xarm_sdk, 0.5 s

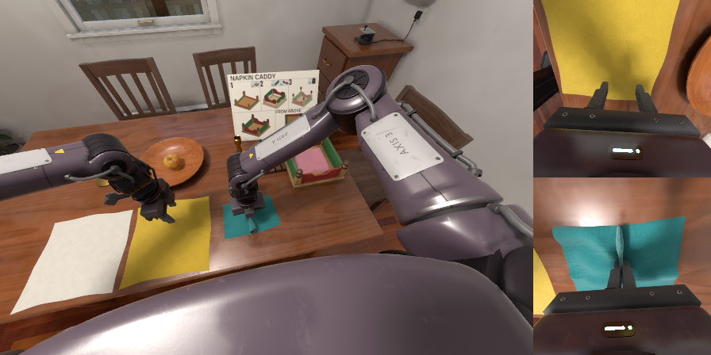R 396 -5 19, 0 0 -100, 6 -100 -1, 3. L 420 249 111, 0 -1 -100, 100 0 0, 50. Base. Head -12 56. Camera 125 -13 666, 54 -12 -83, -21 -98 0
right.set_servo_cartesian([396.1, -4.8, 18.6, -179.7, 0.1, 3.2])
right.set_gripper_position(24)
left.set_servo_cartesian([419.8, 248.6, 110.6, 179.9, 0.5, 89.8])
left.set_gripper_position(384)
base.move(0.0, 0.0, 0.0)
head.move(-11.9, 55.9)

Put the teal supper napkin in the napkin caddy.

right.set_servo_cartesian([395.6, -4.8, 48.0, -179.8, 0.2, 2.7])
right.set_gripper_position(2)
left.set_servo_cartesian([420.0, 248.4, 110.6, 179.9, 0.5, 89.8])
base.move(0.0, -0.1, 0.0)
